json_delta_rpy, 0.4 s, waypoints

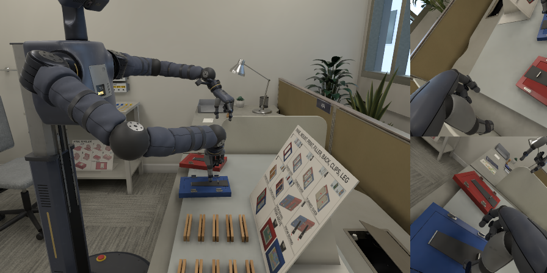R 500 23 88, 0 10 -99, -11 99 10, 45, tips 16 5 123, 15 86 121, 6 43 75, -10 40 66, -21 39 60. L 531 393 219, 0 0 -100, -86 51 0, 40, tips 15 -8 126, 16 -83 127, 6 -44 73, -10 -40 65, -22 -39 59. Base. Camera 600 -990 541, -11 95 -29, 99 11 -1

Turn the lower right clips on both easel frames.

{"right": {"position": {"x": 6.2, "y": 11.8, "z": 0.3}, "rotation": {"roll": -2.1, "pitch": -0.1, "yaw": -0.3}, "grip": 0.35, "thumb": {"thumb_x": 0.1, "thumb_y": 8.9, "thumb_z": -12.7}, "index": {"index_x": 0.0, "index_y": -5.7, "index_z": -9.4}, "middle": {"middle_x": -0.1, "middle_y": -0.3, "middle_z": 0.2}, "ring": {"ring_x": 0.0, "ring_y": 0.1, "ring_z": 0.0}, "little": {"little_x": -0.2, "little_y": 0.4, "little_z": -0.4}}, "left": {"position": {"x": -4.4, "y": -20.4, "z": -17.0}, "rotation": {"roll": 0.1, "pitch": 0.0, "yaw": 17.0}, "grip": 0.49, "thumb": {"thumb_x": -0.1, "thumb_y": 3.6, "thumb_z": -3.2}, "index": {"index_x": -0.2, "index_y": -4.3, "index_z": -5.7}, "middle": {"middle_x": 0.0, "middle_y": 0.0, "middle_z": 1.7}, "ring": {"ring_x": -0.5, "ring_y": 0.0, "ring_z": 1.2}, "little": {"little_x": 1.0, "little_y": 0.0, "little_z": 0.9}}}
